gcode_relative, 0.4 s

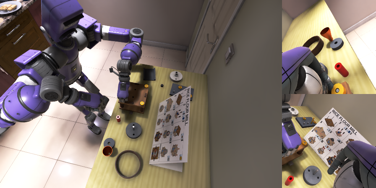R 459 -216 1162, 0 0 -100, 80 61 0, 28, tips 15 17 124, 15 76 125, 6 44 74, -10 40 66. L 463 -32 974, 1 -2 -100, -44 90 -2, 0, tips 8 -55 114, 17 -50 123, 7 -46 62, -10 -43 56. Base. Camera 798 -405 1786, -27 48 -83, 87 50 1

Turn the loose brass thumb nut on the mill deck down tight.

T2 G91 G1 X0.0 Y0.0 Z0.0 A0.0 B0.0 C0.0 S27.6
T2 M100 (thumb) -6.8 52.1 17.3
T2 M100 (index) -8.8 -59.3 25.0
T2 M100 (middle) -0.6 1.6 10.9
T2 M100 (ring) 0.0 1.9 8.5
M100 (base) 0.0 0.2 0.1
